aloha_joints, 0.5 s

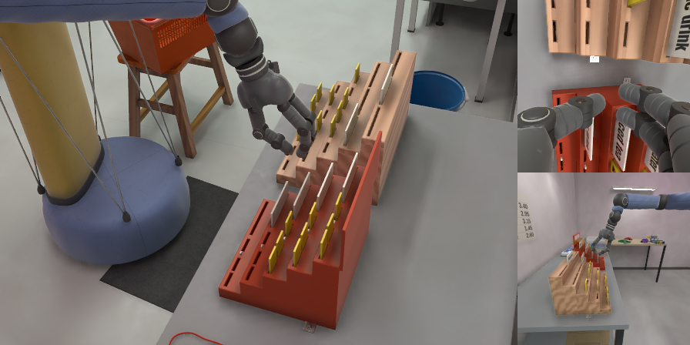R joints 109 74 -113 98 -66 -8 123, 781 -645 163, 38 -7 -92, 91 -17 39, 13, tips 0 -10 175, 15 26 179, -15 26 179. Torso joints 727. Base. Camera 938 -1644 1054, -16 71 -69, 98 18 -4
[1.898, 1.287, -1.975, 1.708, -1.144, -0.138, 2.146, 0.09, 0.000, -0.010, 0.175, 0.015, 0.026, 0.179, -0.015, 0.026, 0.179, 0.727, 0.000, 0.000, 0.000]

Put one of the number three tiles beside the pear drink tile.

[1.859, 1.133, -1.933, 1.721, -1.168, -0.158, 2.314, 0.09, 0.000, -0.010, 0.176, 0.015, 0.026, 0.178, -0.015, 0.026, 0.178, 0.731, 0.000, 0.000, 0.000]
